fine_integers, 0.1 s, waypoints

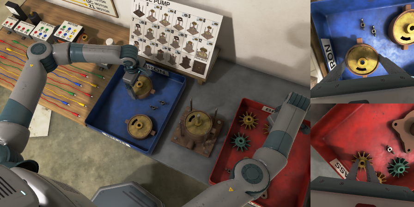R 800 -433 855, 0 0 -100, -81 58 0, 27. L 652 192 877, 0 0 -100, -99 -16 0, 120. Base. Camera 272 -333 1980, 28 33 -90, 57 -81 -12
79969,-43258,85509,14309,-27924,30,2706,65210,19196,87743,23932,-20300,31,11989,0,0,0

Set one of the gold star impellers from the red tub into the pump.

79969,-43258,86109,14327,-27941,-13,0,65212,19258,88183,23886,-20423,13,10964,-1,4,5
